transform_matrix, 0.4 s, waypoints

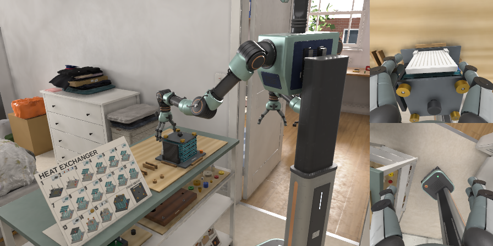R 384 -209 127, -1 0 -100, -64 -77 0, 126, tips 0 -80 143, 12 78 144, -12 79 144. L 543 442 129, 1 -1 -100, 36 -93 2, 113, tips 0 66 145, 12 -64 147, -12 -65 146. Base. Camera -912 1055 759, 84 -42 -33, -46 -89 -3
right matrix: 0.766 -0.643 -0.005 0.384 -0.643 -0.766 0.001 -0.209 -0.005 0.003 -1.000 0.127; gripper: 0.126; thumb: 0.000 -0.080 0.143; index: 0.012 0.078 0.144; middle: -0.012 0.079 0.144
left matrix: 0.934 0.358 0.015 0.543 0.358 -0.934 -0.014 0.442 0.009 0.018 -1.000 0.129; gripper: 0.113; thumb: 0.000 0.066 0.145; index: 0.012 -0.064 0.147; middle: -0.012 -0.065 0.146
base: 0.000 0.000 0.000

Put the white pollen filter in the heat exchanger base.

right matrix: 0.766 -0.643 -0.005 0.384 -0.643 -0.766 0.000 -0.209 -0.003 0.003 -1.000 0.127; thumb: 0.000 -0.079 0.143; index: 0.012 0.079 0.144
left matrix: 0.934 0.358 0.015 0.535 0.358 -0.934 -0.014 0.438 0.009 0.018 -1.000 0.191; gripper: 0.114; index: 0.012 -0.064 0.146
